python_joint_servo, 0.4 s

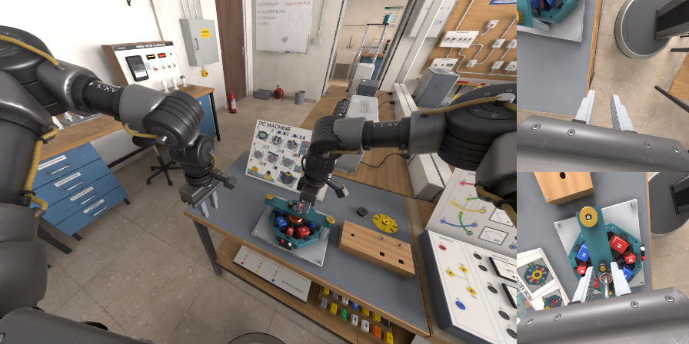R joints 108 7 -116 90 -66 17 100, 544 -77 147, 1 0 -100, -96 30 -1, 29. L joints 121 33 -114 129 -69 16 -105, 421 221 216, 0 0 -100, -94 34 0, 29. Torso joints 725. Base. Camera 134 16 631, 75 15 -65, 19 -98 0
right.servo_j([1.877, 0.119, -2.032, 1.577, -1.144, 0.292, 1.752])
right.gripper.move(0.029)
left.servo_j([2.114, 0.569, -1.992, 2.259, -1.203, 0.280, -1.840])
left.gripper.move(0.029)
torso.move(0.725)
base.move(0.000, 0.000, 0.000)

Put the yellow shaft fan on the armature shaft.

right.servo_j([1.928, 0.213, -2.035, 1.594, -1.175, 0.330, 1.671])
left.servo_j([2.114, 0.567, -1.992, 2.257, -1.203, 0.280, -1.840])
